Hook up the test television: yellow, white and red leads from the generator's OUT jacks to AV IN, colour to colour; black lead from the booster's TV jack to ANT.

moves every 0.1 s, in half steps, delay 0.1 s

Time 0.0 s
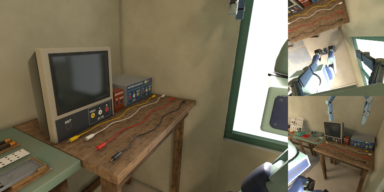C517 R584478426500600500557500582138e597390341

hold
R500504500
R500514500e500514500
R500528500e500530500
R500538500e500540500
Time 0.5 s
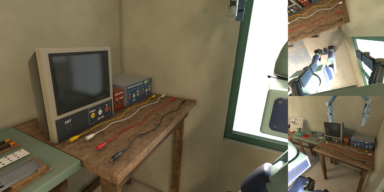C517 R584480426500600500557500582138e597391341

R500548500e500542500
R500552500e498542502
R500546500e500542500
R500542500e500540500
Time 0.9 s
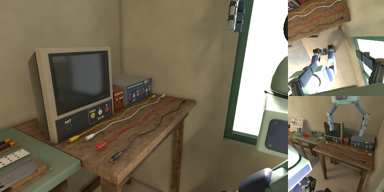C517 R584491426500600500557500582138e596400341

R500542500e500540500
R500540500e500540500
R500538500e500540500
R500536500e500540500
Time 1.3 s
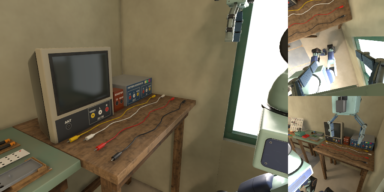C517 R584500426500600500557500582138e596409341

R500536500e500540500
R500538500e500540500
R500540500e500540500
R500536500e502540498
